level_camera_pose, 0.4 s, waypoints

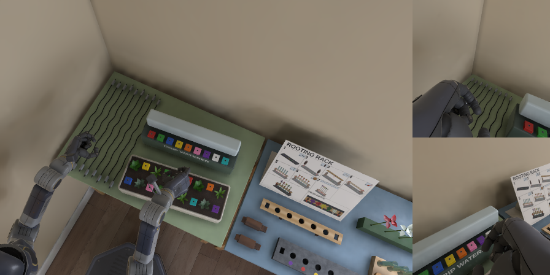R -25 1167 309, -21 73 65, 95 -2 33, 11, tips 18 28 107, 18 66 107, 6 43 74, -10 40 66, -22 39 60. L -330 1184 408, 68 68 28, 37 2 -93, 12, tips 18 -28 106, 18 -65 108, 6 -44 74, -10 -40 66, -21 -39 60. Base. Camera 1477, 8 93 36, 100 -8 0
R494792327479573565595498533011t500500500i500500500m500500500r500500500l500500500 L418796352568568528537502407012t500500500i500500500m500500500r500500500l500500500 B500500500

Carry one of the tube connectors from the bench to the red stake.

R495791326480571568596500528011 L421796351570564531540500408012t500500499l500500499
